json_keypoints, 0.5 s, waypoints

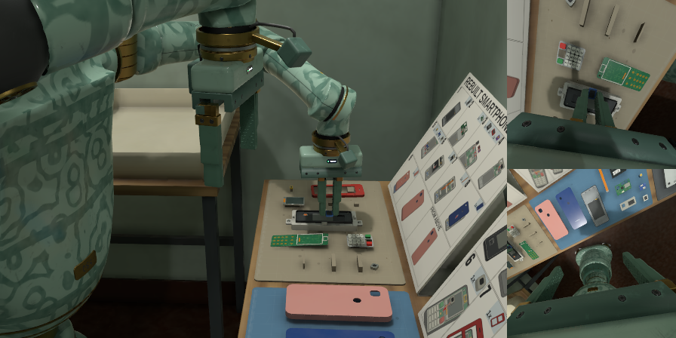R 432 -58 309, 0 0 -100, 0 -100 0, 110. L 471 343 51, 0 0 -100, -95 -32 0, 14. Base. Camera 674 -682 575, -30 87 -39, 95 32 -2
{"right": {"points": [432.4, -57.7, 428.5, 432.2, 7.4, 308.6, 432.3, -122.6, 308.5]}, "left": {"points": [470.7, 343.1, 170.9, 454.9, 337.4, 50.9, 486.8, 348.1, 51.0]}, "base": [0.0, 0.0, 0.000]}

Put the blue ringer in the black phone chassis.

{"right": {"points": [432.2, -57.7, 428.4, 432.0, 7.3, 308.4, 432.2, -122.7, 308.3]}, "left": {"points": [485.5, 383.2, 152.9, 470.7, 379.9, 32.8, 502.3, 387.4, 33.1]}, "base": [0.1, -0.3, 0.000]}
